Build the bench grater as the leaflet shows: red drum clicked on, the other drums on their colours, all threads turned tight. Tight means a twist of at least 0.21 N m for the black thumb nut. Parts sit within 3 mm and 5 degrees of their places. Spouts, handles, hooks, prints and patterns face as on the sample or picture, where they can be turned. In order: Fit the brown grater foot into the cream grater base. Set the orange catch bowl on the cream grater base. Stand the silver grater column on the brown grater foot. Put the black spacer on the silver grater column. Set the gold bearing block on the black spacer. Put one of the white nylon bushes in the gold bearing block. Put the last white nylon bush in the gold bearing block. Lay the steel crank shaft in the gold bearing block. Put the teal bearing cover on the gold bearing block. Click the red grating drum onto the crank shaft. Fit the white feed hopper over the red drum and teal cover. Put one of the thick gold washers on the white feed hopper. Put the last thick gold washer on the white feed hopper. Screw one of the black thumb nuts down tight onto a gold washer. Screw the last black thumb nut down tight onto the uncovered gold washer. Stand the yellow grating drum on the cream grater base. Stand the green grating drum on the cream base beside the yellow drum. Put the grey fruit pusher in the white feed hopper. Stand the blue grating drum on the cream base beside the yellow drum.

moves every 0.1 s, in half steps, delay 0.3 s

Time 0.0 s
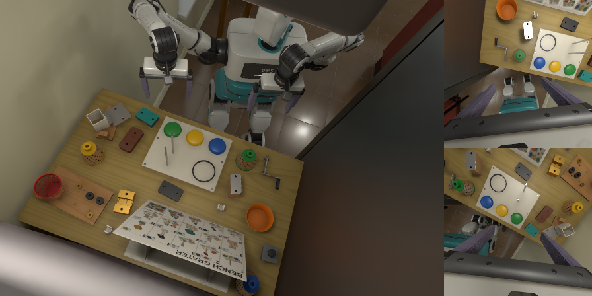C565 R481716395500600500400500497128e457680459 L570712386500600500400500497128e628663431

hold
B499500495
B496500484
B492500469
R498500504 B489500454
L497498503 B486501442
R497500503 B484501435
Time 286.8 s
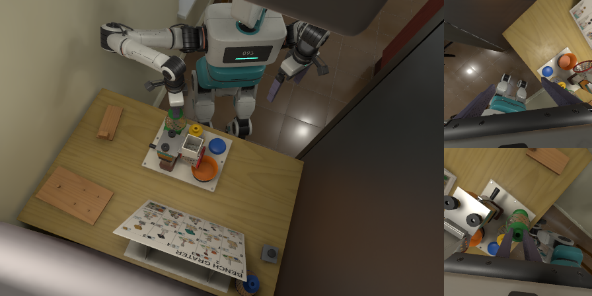C565 R486751399500600500481500598026e429704445 L584705403500600500423500437128e627663459

R498514501
R500506500
hold
hold
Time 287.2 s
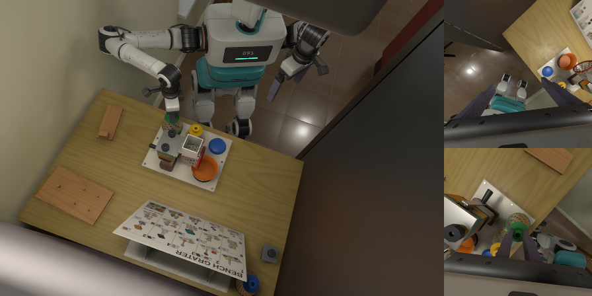C565 R483760400500600500481500598026e426709447 L584705403500600500423500437128e627663459

hold
R500500500
R501504497499500498500
R501508497501500497500
R501512497
R501514497
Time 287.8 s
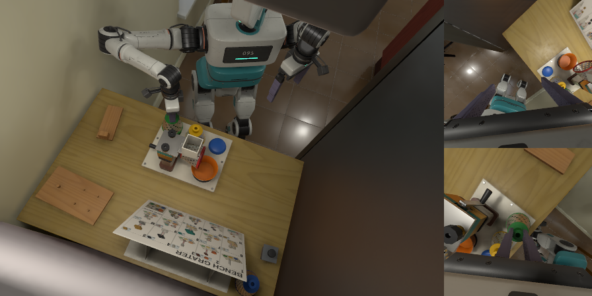C565 R483761400500600500481500598026e426710447 L584705403500600500423500437128e627663459

R500518500
R500518500499500498500
R500518500
R500516500
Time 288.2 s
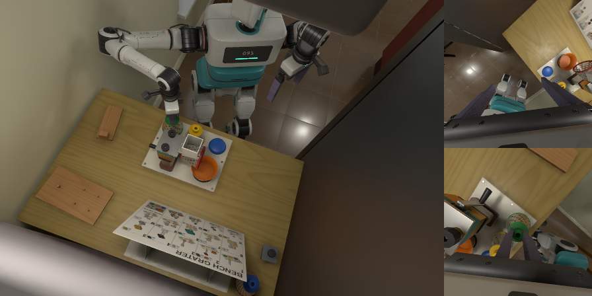C565 R483764399501600500481500598026e426711447 L584705403500600500423500437128e627663459

R500512500
R500508500
R500506500
hold
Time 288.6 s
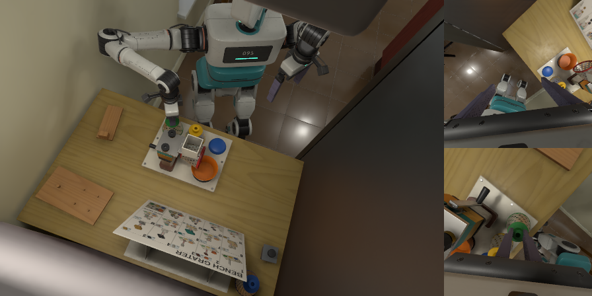C565 R483768399502600500481500598026e425713447 L584705403500600500423500437128e627663459

hold
hold
R500502500500500500512
hold
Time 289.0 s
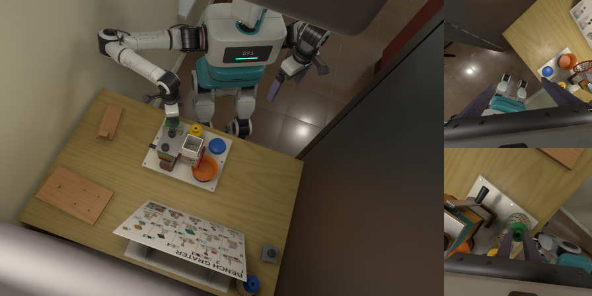C565 R483769399501600500481501598026e425713447 L584705403500600500423500437128e627663459

hold
hold
hold
hold
hold
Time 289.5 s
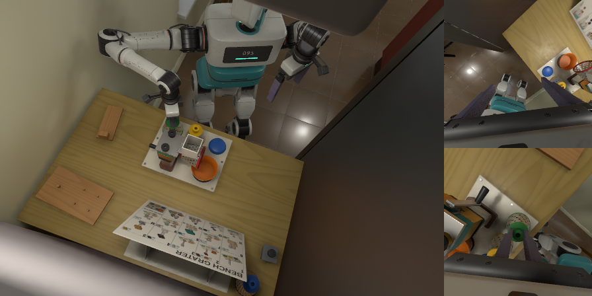C565 R483769399501600500481501598038e425713447 L584705403500600500423500437128e627663459

hold
R500496500
R500488500
R500476500
R504466498
R515458494
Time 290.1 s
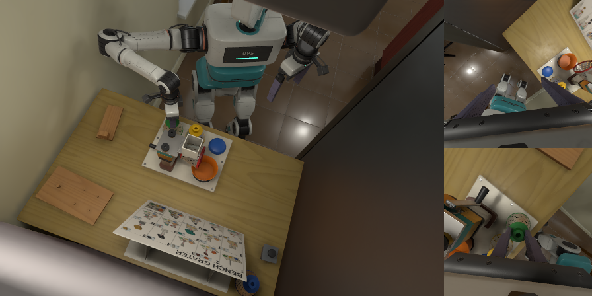C565 R483768399501600500481500598038e425713447 L584705403500600500423500437128e627663459

R532456487e524454478
R554456477e540438464
R572456469
R586458466
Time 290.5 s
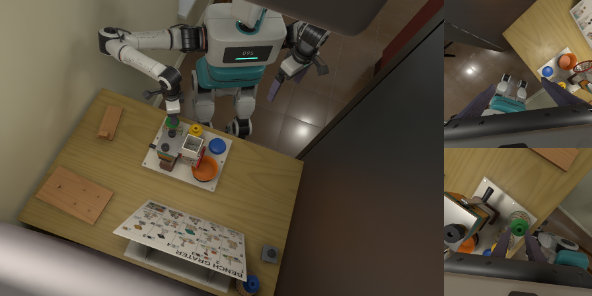C565 R485761398501600500481500598038e427710446 L583705403500600500423500437128e627663459

R592460463
R595462461500500500500e582446450
R595462461e588450456
R592462461e590460460
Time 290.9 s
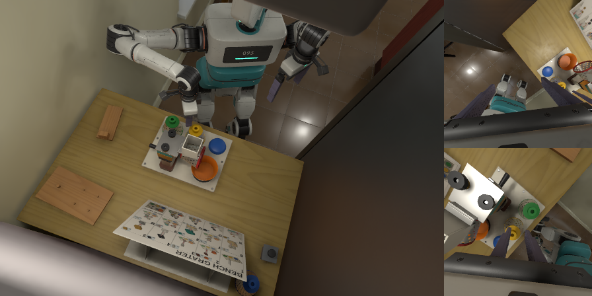C565 R502751392501600500481500598038e438696436 L584705403500600500423500437128e627663459

R592460461
R593462462
R593462462
R595462461
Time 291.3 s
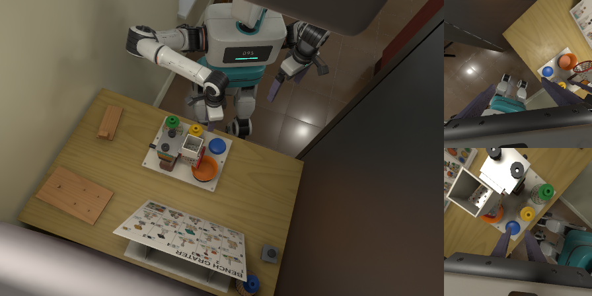C565 R523742383500600501481499598038e458685425 L584705403500600500423500437128e627663459

R592462461498500501500
R584464463
R572470469
R551478477
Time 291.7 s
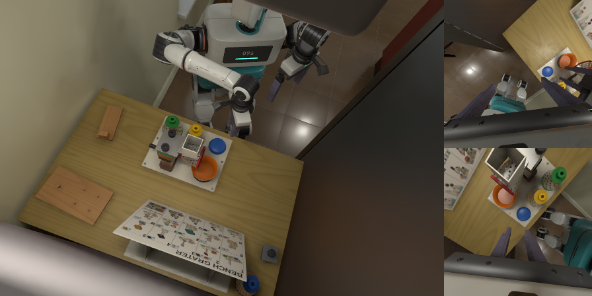C565 R544734375500600501481499598038e481681418 L584705403500600500423500437128e627663459

R531486485
R514492492
hold
hold
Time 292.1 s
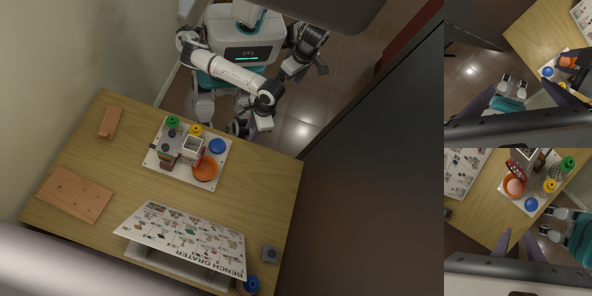C565 R558728369500600501481499598038e502683416 L584705403500600500423500437128e627663459

hold
hold
B501500498
B501500492
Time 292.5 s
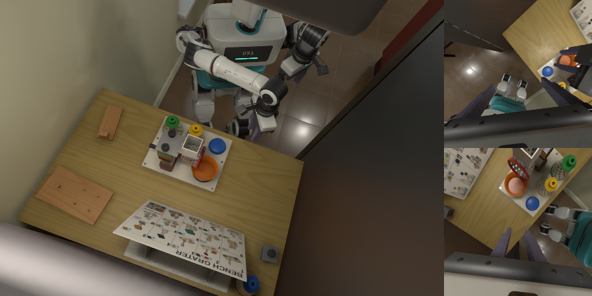C565 R559727369500600500481500598038e505683416 L584705403500600500423500437128e627663459

B500500484
B499500475
B500500466
L497500499 B500500458
B500500451
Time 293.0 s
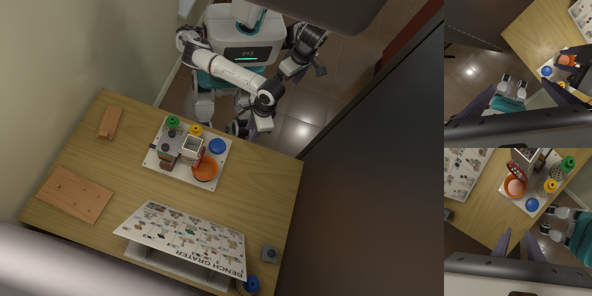C565 R556727368500600500484500599038e503683417 L581705402500600500421500438128e626663457

R497500500 B500500445
B500500439
R498500501 B500500433
B500500429
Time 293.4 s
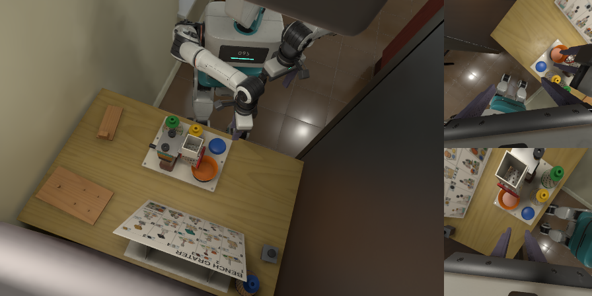C565 R539727369500600500496500600038e493683424 L569705399500600500414500449128e620663448

B500500425
L499500502 B500500422
B500500421
B500500420
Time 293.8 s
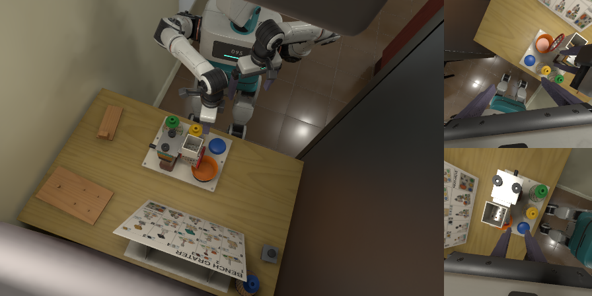C565 R513727374500600500516500599038e479683437 L548705398500600500406500467128e608663435

B500500420
B500500421
B500500423
B500500425
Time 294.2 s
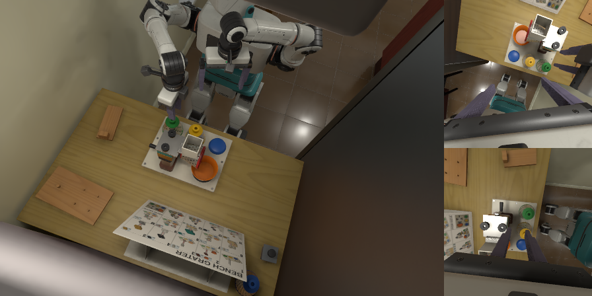C565 R484727388500600500540500592038e466683457 L524705402500600500400500491128e591663424

B500500429
B500500434
R500500500 B500500440
B500500446
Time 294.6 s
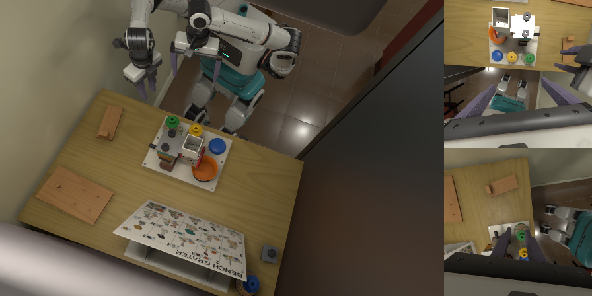C565 R459727407500600500560500580038e458683479 L501705412500600500401500515128e572663417

B500500453
B500500460
R502500498 L502500498 B500500468
B500500476
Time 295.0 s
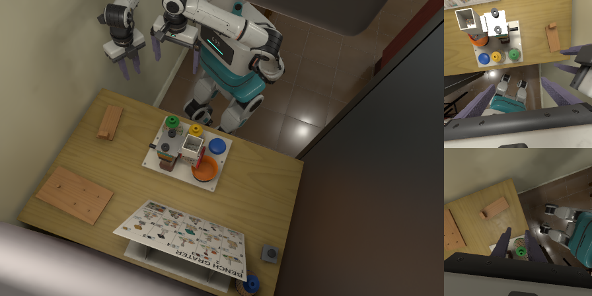C565 R444727426500600500574500567038e456683497 L486705423500600500406500534128e556663415

B500500484
R502500498
B506500505
L502500498 B519500519
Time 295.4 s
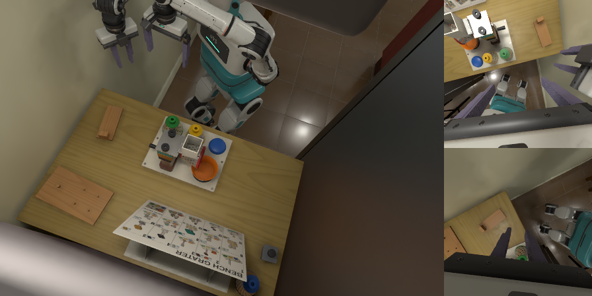C565 R437727438500600500581500559038e457683507 L478705430500600500410500543128e547663415

B535501534
B547502545
R496504494 L498502492 B554503552
B556503554
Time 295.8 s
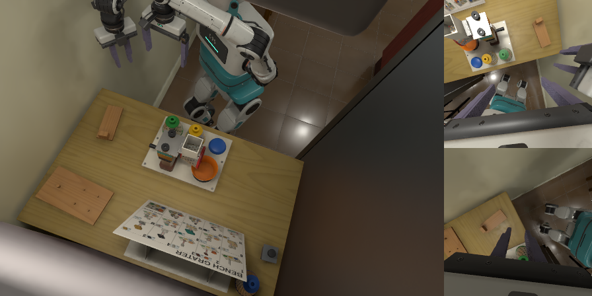C565 R436727435500600499580500560038e454683503 L477704428500600500409500542128e546663413

R502500498 B552502551
B544502543
B531501531
L501498504 B516500516
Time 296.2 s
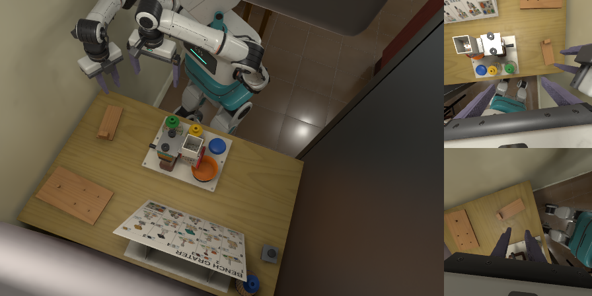C565 R428727403500600500570500571038e437683474 L471705402500600500404500528128e541663398

R501496506 L500498508
R500496508 L500498508
hold
hold
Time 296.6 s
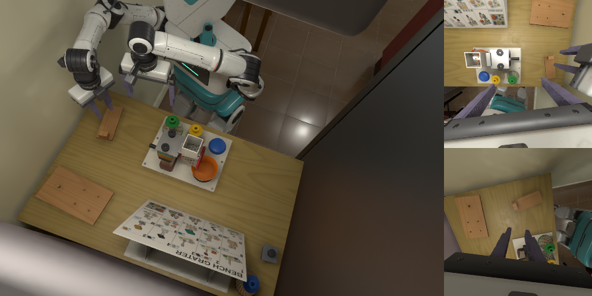C565 R427728382500600501563499578038e428683454 L469705385500600501402500518128e539663389

hold
hold
hold
E508500
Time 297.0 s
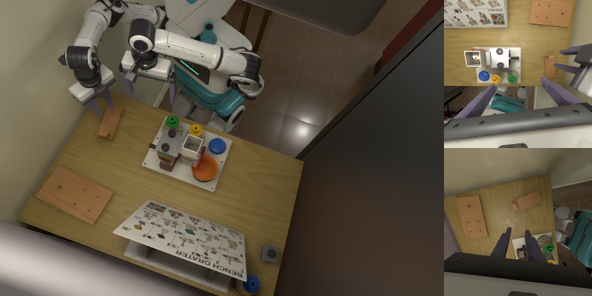C565 R427727383500600500563500578038e428683455 L469705386500600500402500518128e539663389

E530499
E560498
E593498
E620497
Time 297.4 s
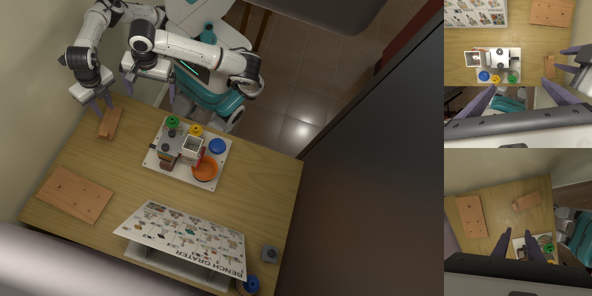C565 R427727383500600500563500578038e428683455 L469705386500600500402500518128e539663389

E639497
E647496
E645496
E631497
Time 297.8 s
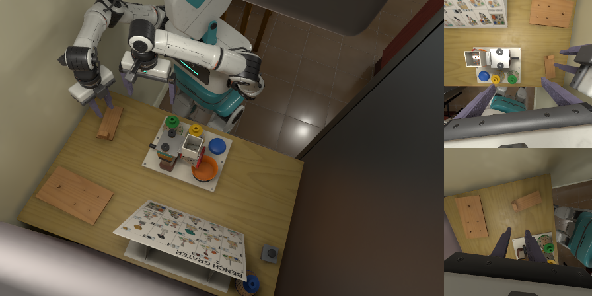C565 R427727383500600500563500578038e428683455 L469705386500600500402500518128e539663389

E607497
E575498
hold
hold
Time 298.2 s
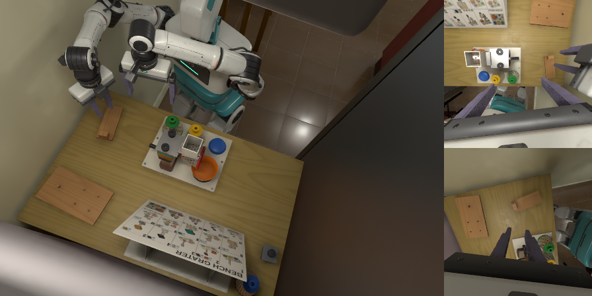C565 R427727383500600500563500578038e428683455 L469705386500600500402500518128e539663389

hold
hold
hold
hold
